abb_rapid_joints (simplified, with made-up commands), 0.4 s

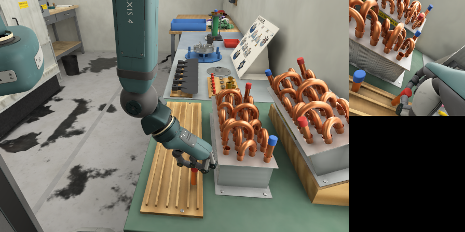R joints 37 57 127 -42 12, 423 -247 52, 9 8 -99, 69 -72 0, 6, tips 18 32 106, 18 61 108, 6 44 66. Torso joints 847. Base. Camera 194 -584 468, 39 75 -53, 89 -46 -1
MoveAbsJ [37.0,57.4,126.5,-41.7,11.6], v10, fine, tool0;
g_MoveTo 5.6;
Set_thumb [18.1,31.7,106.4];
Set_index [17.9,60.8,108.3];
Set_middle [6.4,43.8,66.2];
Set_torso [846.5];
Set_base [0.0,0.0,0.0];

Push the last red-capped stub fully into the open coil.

MoveAbsJ [34.1,43.9,127.1,-28.9,11.7], v300, fine, tool0;
g_MoveTo 0.0;
Set_thumb [18.4,36.9,103.9];
Set_index [19.0,53.5,104.8];
Set_middle [6.4,43.8,63.7];
